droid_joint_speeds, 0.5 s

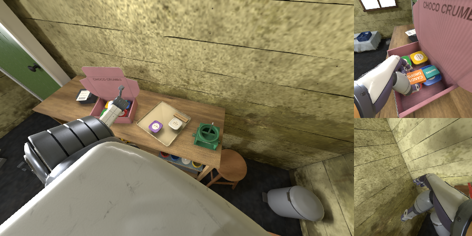R joints -35 7 65 138 75 -41 32, 327 -483 397, 87 32 -36, 44 -83 33, 96, tips 15 -12 123, 21 106 124, 4 106 125, -13 107 122, -28 104 102. L joints -22 36 27 93 -3 -71 119, 329 699 108, 44 25 -86, 49 -87 0, 22, tips 15 -22 124, 15 -72 125, 6 -45 63, -10 -42 56, -22 -41 51. Torso joints 902. Base. Head 36 54. Camera 109 42 753, 47 34 -81, 58 -81 0

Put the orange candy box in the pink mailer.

[0.00, 0.00, 0.00, 0.00, 0.00, 0.00, 0.00, 0.00, 0.000, 0.000, 0.000, 0.000, 0.000, 0.000, 0.000, 0.000, 0.000, 0.000, 0.000, 0.000, 0.000, 0.000, 0.000, 0.14, -0.03, -0.10, -0.27, -0.11, 0.07, 0.15, 0.93, 0.000, 0.000, 0.000, 0.000, 0.000, 0.000, 0.000, 0.000, 0.000, 0.000, 0.000, 0.000, 0.000, 0.000, 0.000, -0.001, 0.000, 0.000, 0.000, 0.00, 0.00]
